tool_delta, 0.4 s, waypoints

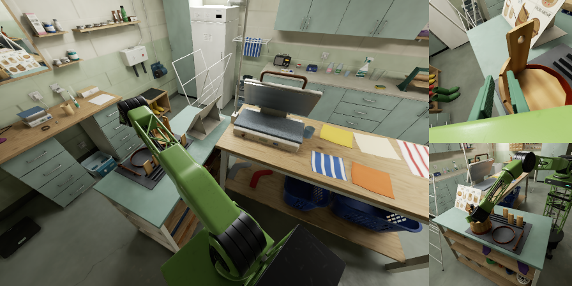R -505 792 1081, 57 57 59, 72 0 -69, 26. Base. Camera 952, 0 70 72, 100 0 0

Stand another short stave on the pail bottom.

R527570463508499495503 B500500500
